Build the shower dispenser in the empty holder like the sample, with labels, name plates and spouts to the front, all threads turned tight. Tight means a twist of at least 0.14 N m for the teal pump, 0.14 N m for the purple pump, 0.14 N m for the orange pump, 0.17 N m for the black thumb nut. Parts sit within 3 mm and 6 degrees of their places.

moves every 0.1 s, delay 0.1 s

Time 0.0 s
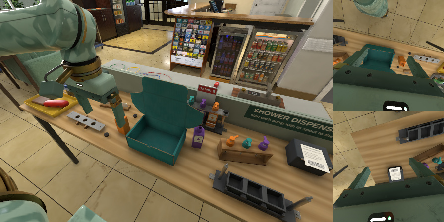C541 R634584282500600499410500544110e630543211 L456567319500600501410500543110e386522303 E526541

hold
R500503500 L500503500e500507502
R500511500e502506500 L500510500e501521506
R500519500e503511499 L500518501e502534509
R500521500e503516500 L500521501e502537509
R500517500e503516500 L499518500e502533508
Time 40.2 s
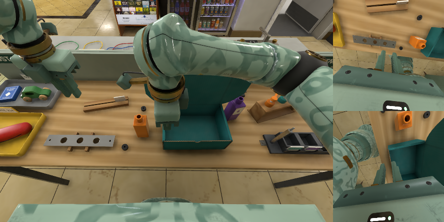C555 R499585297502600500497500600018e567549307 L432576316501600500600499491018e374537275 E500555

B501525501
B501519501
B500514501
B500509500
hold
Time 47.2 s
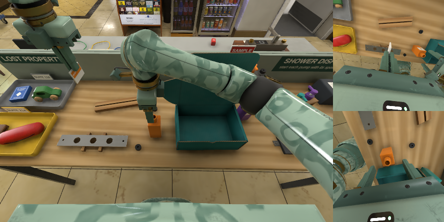C555 R486598317500600500498500600075e554562304 L431566333500600500600500491003e382533284 E500555

hold
hold
R503510497
R505522496
R505530496
R504532497
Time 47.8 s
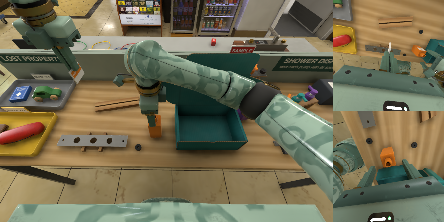C555 R487606316500600500498500600075e555569301 L431566333500600500600500491003e381533284 E500555

R502532499
R501530500
R500524499e498521486
R500517499
R500508499
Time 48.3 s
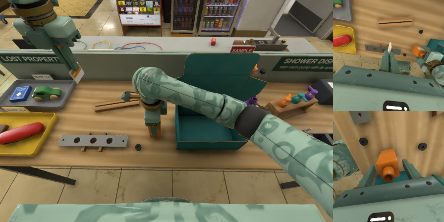C555 R488621316500600500498500600075e555581295 L431566333500600500600500491003e382533284 E500555

R500502500
hold
hold
R500499499500500500460
R500499499500500500460
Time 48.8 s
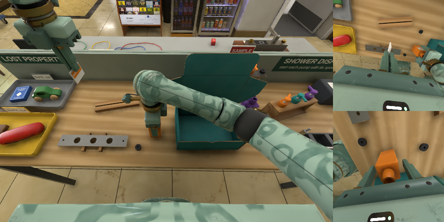C555 R488622316500600500498500600056e555581294 L431566334500600500600500491003e382533284 E500555

R500500500500500500460
R500500500501500500490
R500500500501500500490
R500500500500500500490
hold
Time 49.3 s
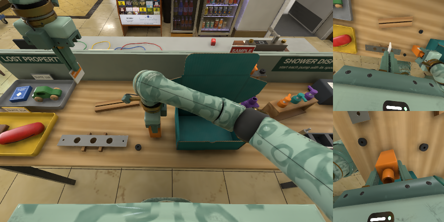C555 R488622316500600500498500600046e555581294 L431566334500600500600500491003e382533284 E500555

hold
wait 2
R500487499
R500474499
R500460499
R501451499
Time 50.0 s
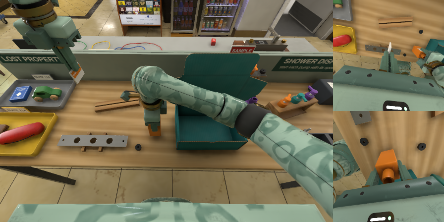C555 R487615315500600500498500600046e556574299 L431566333500600500600500491003e382533284 E500555

R502445499500501500500
R506445499500503500500
R516448499500509501500
R529453499500516501500
R545464500500524500500e545465502
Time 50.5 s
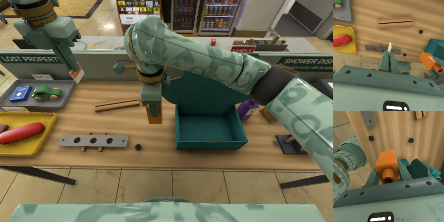C555 R493587315499600501507499600046e564549307 L431566333500600500600500491003e382533284 E500555

R557475500499531500500
R562483500499534500500
R564486499499535500500
R564486499499536500500
R564486499499536500500
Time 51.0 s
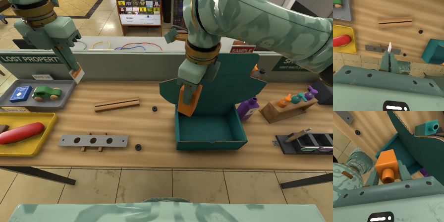C555 R523576316499600500561500579046e596537299 L431566333500600500600500491003e382533284 E500555

R564487500500535499500
R564487500500535499500
R560487500500533500500
R554489499500530500500
R541492499500523500500
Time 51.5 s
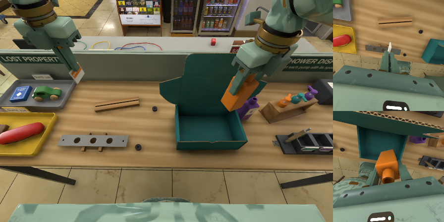C555 R555570316499600501596501528046e619530279 L431566334500600500600500491003e381533284 E500555

R528494500500516500500
R515496500500509499500
hold
hold
hold
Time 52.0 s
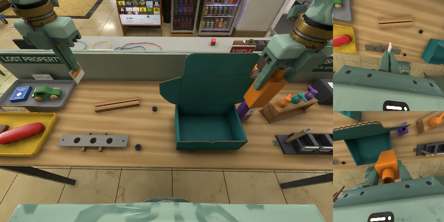C555 R566568316500600501600500508046e623529274 L431566334500600500600500491003e381533284 E500555

B500499500
B499496500
B498491500
B498486500
B497482499
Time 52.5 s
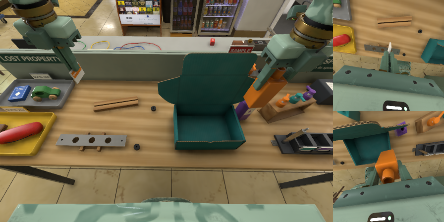C555 R566568316500600501600500508046e624529274 L431566334500600500600500491003e382533284 E500555

B496477499
B495473500
B495469500
B494465499
B493461499
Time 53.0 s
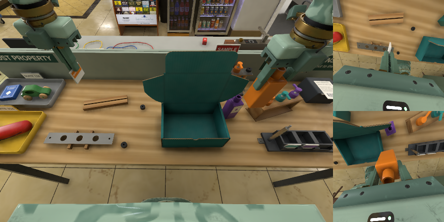C555 R566568316500600501600500508046e624529274 L431566334500600500600500491003e382533284 E500555

B493457499
B493454499
B492452499
B491450499
L500499499 B491447499
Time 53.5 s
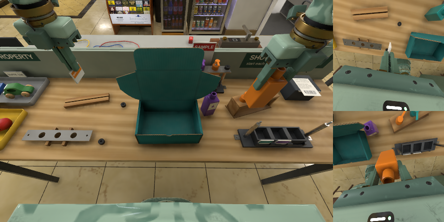C555 R566568316500600501600500508046e623529274 L431566333500600500600500491003e382533284 E500555

B491445499
B490444499
B490443499
B490443499
B490443499
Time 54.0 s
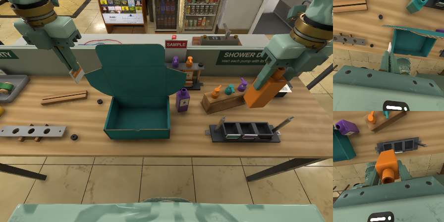C555 R566568316500600501600500508046e623529274 L431566334500600500600500491003e382533284 E500555

B490443499
B491443499
B491444499
B491445499
B491447499
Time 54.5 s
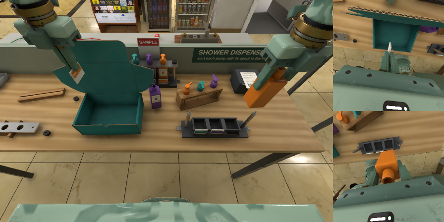C555 R566568316500600501600500508046e623529274 L431566334500600500600500491003e381533284 E500555

B491450499
B491452499
B492455499
B493458499
B493461499
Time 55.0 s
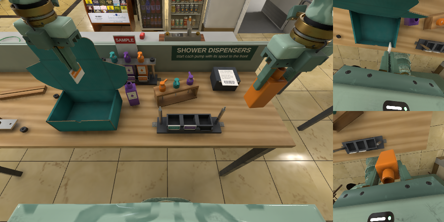C555 R566568316500600501600500508046e623529274 L431566334500600500600500491003e381533284 E500555

B494465500
B495469500
B496473499
B496477499
B497482500
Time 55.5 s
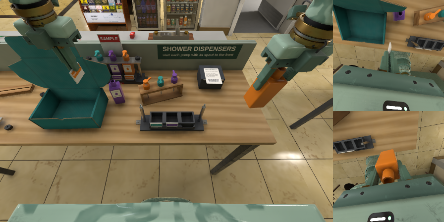C555 R566568316500600501600500508046e623529274 L431566334500600500600500491003e381533284 E500555

B498487500
B498492500
B499496500
hold
hold
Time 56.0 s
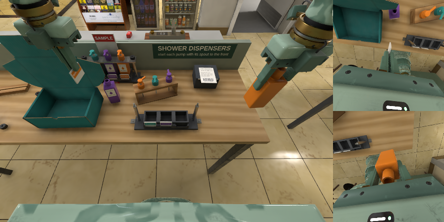C555 R566568316500600501600500508046e623529274 L431566334500600500600500491003e381533284 E500555

R500499510 L510505498500505500500
R502499521 L523510496501512500500
R503499531 L537516496502519500500
R503499535500500500500 L546521494502523499500
R502498531 L553524493502527499500
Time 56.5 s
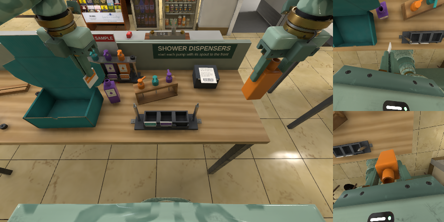C555 R567568328500600500600500508046e619530280 L445573332500600502594500466003e388538290 E500555

R501498523 L556525492503529498500
R501499512 L557526491503529498500
L557526491502529498500
R500499499500500500500 L557526492502529498500e544536514
L557526492502529497500
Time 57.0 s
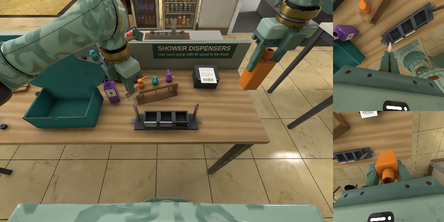C555 R567568334500600500600500508046e616530283 L476587328504600504563501422003e408554300 E500555

L558526492502529497500
R499498499 L557526492502529497500
L555527491501528497500
L550528492501525497500e548535488
L539529494501520498500
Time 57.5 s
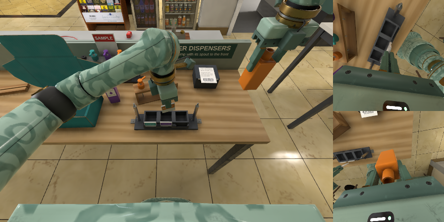C555 R567568334500600500600500508046e616530283 L505602323511599502516500401003e435572300 E500555

L528529495501514498500
L515527497501508499500
L506524499501504499500
L501515500
L500505500
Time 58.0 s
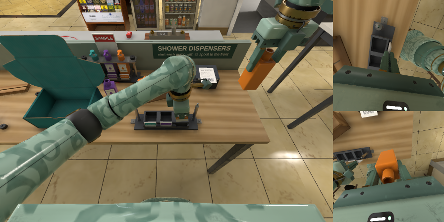C555 R567568334500600500600500508046e616530283 L514615322513599501501500400003e443583293 E500555

hold
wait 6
L500503499
L500506499500501499500
L501507499
L500507500
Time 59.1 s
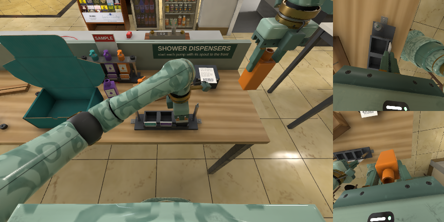C555 R567568334500600500600500508046e616530283 L514617322514599501500500400003e443584292 E500555

L500506500
L500505500
L499504500
L498504500
L498504500
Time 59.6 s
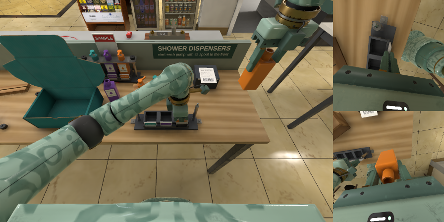C555 R567568334500600500600500508046e616530283 L514620322514599501500501400003e443586291 E500555

L498503499
L500503499500500504500
L501505499500500508500
L502506500500500510500
L502506500500500509500
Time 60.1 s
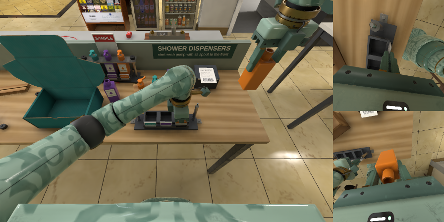C555 R567568334500600500600500508046e616530283 L514622322507600501500500400003e447584292 E500555

L501506499500500505500
L500506499
L500505499
L500503499
hold
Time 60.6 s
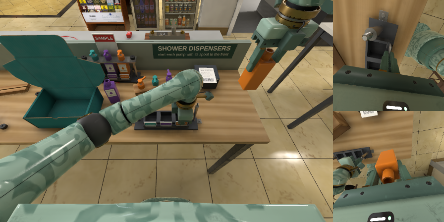C555 R567568334500600500600500508046e616530283 L515626322501600500500500400003e450584291 E500555

hold
hold
L500500500500500500515
hold
hold
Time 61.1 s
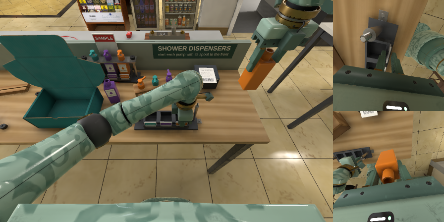C555 R567568334500600500600500508046e616530283 L515626322500600500500500400018e450584291 E500555

L500499499
hold
hold
hold
hold
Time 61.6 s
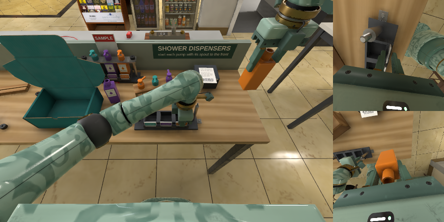C555 R567568334500600500600500508046e616530283 L515626322500600500500500400018e450584291 E500555

hold
hold
hold
hold
hold
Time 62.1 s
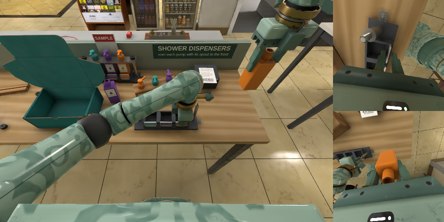C555 R567568334500600500600500508046e616530283 L515626322500600500500500400018e450584291 E500555

hold
hold
hold
hold
hold
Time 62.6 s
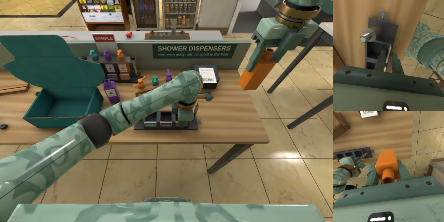C555 R567568334500600500600500508046e616530283 L515626322500600500500500400018e450584291 E500555

hold
hold
L499487499e501497503
L499475499
L500471500
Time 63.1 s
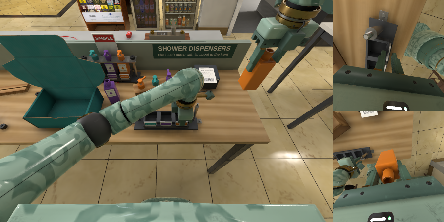C555 R567568334500600500600500508046e616530283 L515621322501600500500500400018e449582293 E500555

L500473500
L499476499
L497478500500497501540
L492475502499486502540
L485471504499474504540
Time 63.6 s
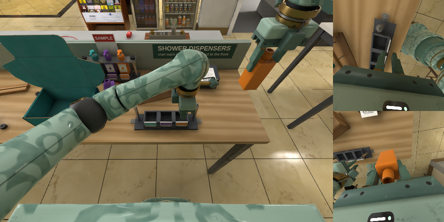C555 R567568334500600500600500508046e616530283 L513607323499600500509500400047e447572299 E500555

L478477505498462506519
L473486506497454506500
L471493506496451506500e478475509
L471495506495450505500e478480506
L473496506494450504500
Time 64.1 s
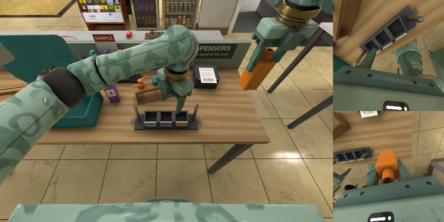C555 R567568334500600500600500508046e616530283 L499600326492599490579500439066e436556306 E500555

L474496506493451503500
L474496506492451502500
L474496506493451501500
L475496506493450500500
L476495507493450498500
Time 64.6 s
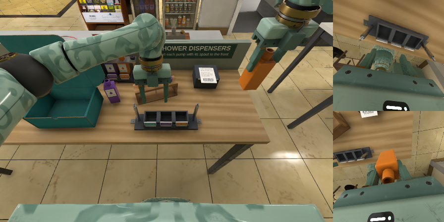C555 R567568334500600500600500508046e616530283 L486598330507597476596500527066e420549305 E500555

L477496508493451497500
L477496509494451496500
L476496510495451495500
L476495511496451494500
L476495512498451493500
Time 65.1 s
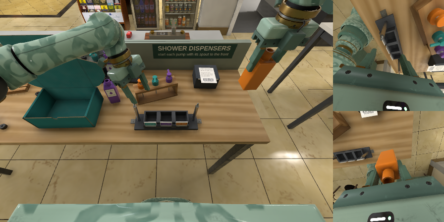C555 R567568334500600500600500508046e616530283 L473596335536592486536500593066e398549296 E500555

L475496512499451493500
L474496513500451493500
L473495514502451493500
L472495514503451493500
L471496514504450494500
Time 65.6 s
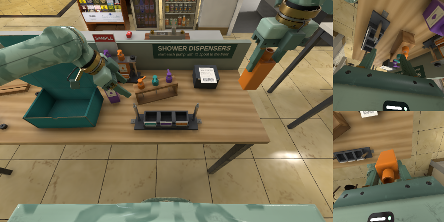C555 R567568334500600500600500508046e616530283 L459594343543586527448500585066e380548281 E500555

L470496514505450495500
L468496514506450496500
L466497513507450497500
L466501512508451498500
L470514510507457500500
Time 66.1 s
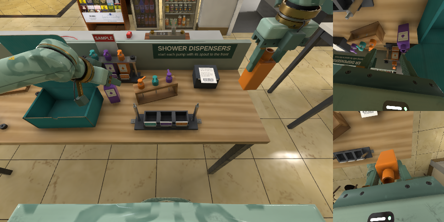C555 R567568334500600500600500508046e616530283 L441593350506579561401500510066e377549277 E500555

L475527507505465501500
L485530503503478501500
L494526500
L498516499500498500500
L500506499500499500500
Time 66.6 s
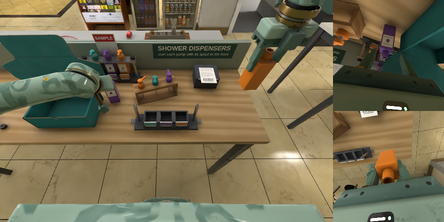C555 R567568334500600500600500508046e616530283 L434606352484576564403500476066e381556280 E500555

hold
hold
hold
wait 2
L501508508500499500500
L502518516
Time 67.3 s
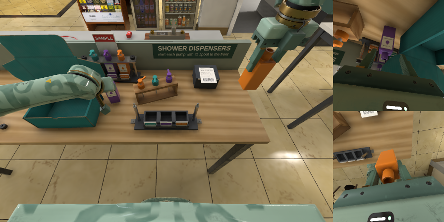C555 R567568334500600500600500508046e616530283 L435607353483575563403500475066e382557281 E500555

L499524520500499500500
L496524520
L496519516
L497513511
L498506505
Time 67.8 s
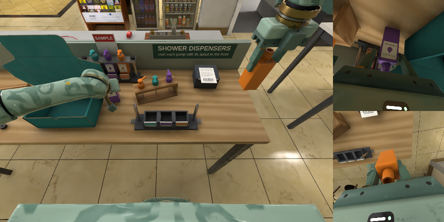C555 R567568334500600500600500508046e616530283 L434618363483576563403500474066e387562284 E500555

L499502501
hold
hold
L500499499500500500460
L500499499500500500460
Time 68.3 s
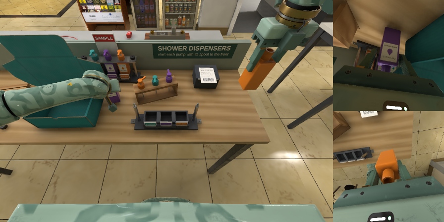C555 R567568334500600500600500508046e616530283 L433619363483576563403500474065e387562284 E500555

L500499500500500500460
L499499500500500500490
L500499500500500500490
L500499499501500500490
L500499499
hold
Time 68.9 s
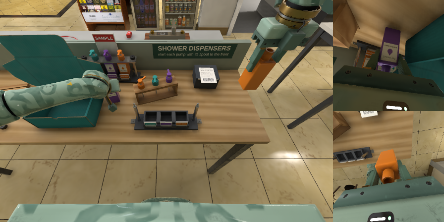C555 R567568334500600500600500508046e616530283 L433619363483575564403500474047e387562283 E500555

hold
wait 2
L503495489
L507491478
L511487472500500500500e494495496
L514482471
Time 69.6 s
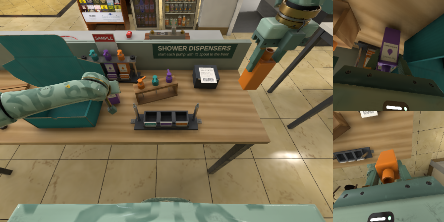C555 R567568334500600500600500508046e616530283 L435617357483575564403500474047e385561282 E500555

L520471477500501500500
L527461484500503500500
L532453487501504500500
L535448488501504501500e516480522
L536446488501504501500e520475525
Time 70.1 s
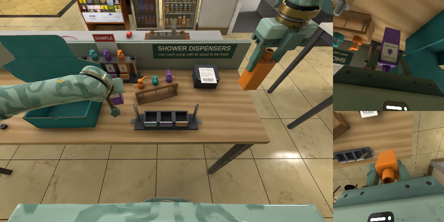C555 R567568334500600500600500508046e616530283 L448599347486575564402500478047e389555288 E500555

L537447487501505500500e523472524
L540451486501505500500e527470524
L544455484501505500500e533467525
L547465483501506500500
L546476484501506500500
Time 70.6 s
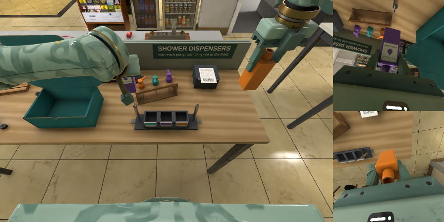C555 R567568334500600500600500508046e616530283 L469573340491574566401500486047e404539301 E500555

L536486487501505500500
L526493489501504500500
L522498491501503500500
L523502491501503500500
L529513489500504500500e525508507
